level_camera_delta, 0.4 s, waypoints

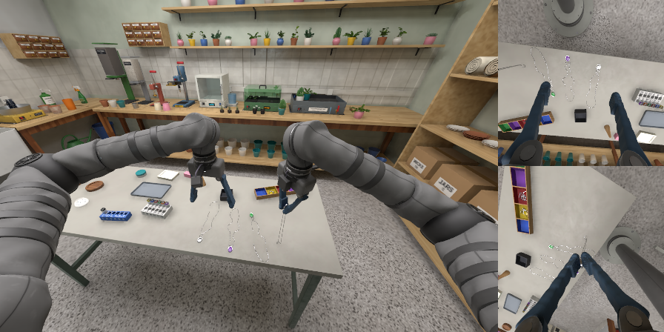R 118 406 366, -3 99 13, 50 13 -85, 3. L -125 416 406, 0 100 0, -98 0 19, 124. Camera 625, 0 56 83, 100 0 0

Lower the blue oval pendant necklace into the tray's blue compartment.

R497449518510464496497 L500500500
